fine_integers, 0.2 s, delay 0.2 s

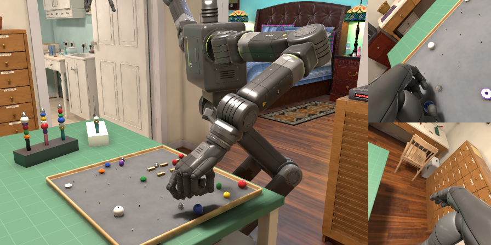R 415 -368 479, 0 0 -100, 100 0 0, 96, tips 15 -12 123, 21 106 124, 4 106 125, -13 107 122, -28 104 102. L 280 659 33, 0 0 -100, -98 -18 0, 18, tips 17 -24 107, 17 -69 107, 6 -44 74, -10 -40 66, -21 -39 59. Base. Camera 479 1350 423, -24 -93 -28, -97 26 -1
41508,-36841,47946,22198,22204,66,9600,1494,-1203,12307,2111,10564,12424,395,10632,12533,-1255,10668,12163,-2815,10435,10223,28021,65866,3326,24096,-20111,50,1765,1663,-2394,10673,1695,-6950,10746,637,-4367,7376,-962,-4031,6606,-2127,-3886,5950,0,0,0

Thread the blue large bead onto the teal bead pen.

41503,-36841,47970,22201,22209,50,9600,1492,-1200,12307,2113,10562,12425,393,10631,12533,-1256,10666,12164,-2816,10434,10224,27194,68138,2640,24353,-19934,-17,1728,1676,-2456,10746,1706,-6905,10813,638,-4368,7386,-963,-4031,6607,-2148,-3889,5912,-16,17,0
